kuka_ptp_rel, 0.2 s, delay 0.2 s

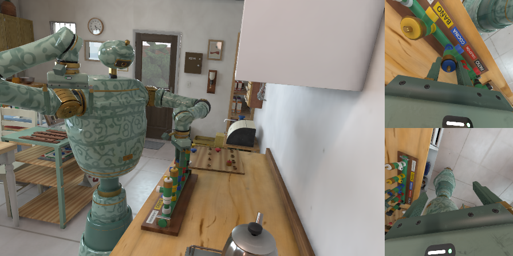R joints 150 75 -102 127 -115 154 -156, 251 -332 442, 0 0 -100, -50 -87 0, 110. L joints 87 26 -89 106 120 -110 -3, 409 70 187, 0 0 -100, -88 48 0, 36. Torso joints 445. Base. Camera 999 -735 619, -54 80 -26, 82 57 8

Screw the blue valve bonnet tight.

R: PTP_REL {A1 -0.21, A2 0.11, A3 0.01, A4 0.13, A5 0.04, A6 -0.24, A7 0.17}
L: PTP_REL {A1 -3.04, A2 -0.68, A3 3.36, A4 -0.35, A5 0.35, A6 -4.59, A7 -20.82}
L: GRIP(29.5)
SET_torso({t1 1.1})
